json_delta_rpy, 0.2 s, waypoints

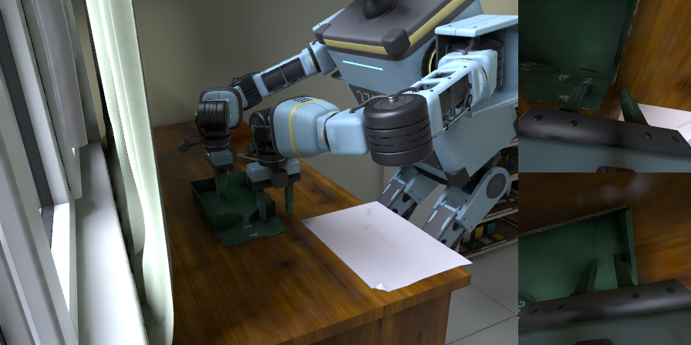R 540 -91 14, 0 0 -100, -3 -100 0, 30. L 468 104 26, -1 0 -100, -100 3 1, 54. Base. Camera 807 927 492, -32 -87 -38, -93 37 -6

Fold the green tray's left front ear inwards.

{"right": {"position": {"x": 0.0, "y": 0.2, "z": -13.9}, "rotation": {"roll": 0.0, "pitch": 0.2, "yaw": 0.0}}, "left": {"position": {"x": 9.5, "y": -29.1, "z": -1.0}, "rotation": {"roll": -0.1, "pitch": 0.1, "yaw": 0.1}, "grip": 0.42}}
